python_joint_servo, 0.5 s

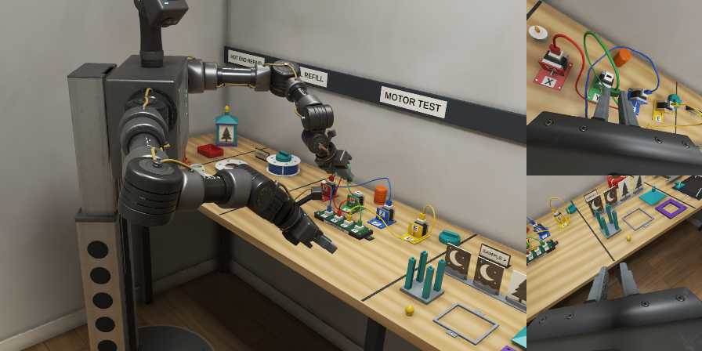R joints 88 84 -103 129 -29 -28 -79, 508 -406 994, 74 20 -64, 26 -97 0, 22. L joints 91 9 -110 84 -81 -40 39, 669 162 937, 63 30 -72, 66 -70 28, 16. Torso joints 755. Base. Camera 284 -1487 1615, 5 92 -38, 100 -4 3
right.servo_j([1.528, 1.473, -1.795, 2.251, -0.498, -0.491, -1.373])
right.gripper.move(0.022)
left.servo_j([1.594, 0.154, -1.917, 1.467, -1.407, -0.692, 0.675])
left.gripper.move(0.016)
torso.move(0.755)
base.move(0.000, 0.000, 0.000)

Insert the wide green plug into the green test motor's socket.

right.servo_j([1.529, 1.474, -1.794, 2.252, -0.500, -0.491, -1.372])
left.servo_j([1.571, -0.040, -2.197, 1.209, -1.330, -0.612, 0.510])
left.gripper.move(0.000)
